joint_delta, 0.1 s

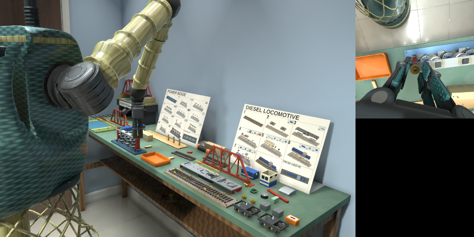R joints 128 0 35 111 128 35 113, 624 64 104, 0 0 -100, 69 72 0, 27. Torso joints 672. Base. Camera -486 -907 529, 82 53 -22, 55 -84 3

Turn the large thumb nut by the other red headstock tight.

R465546545499418551260500 B500500500
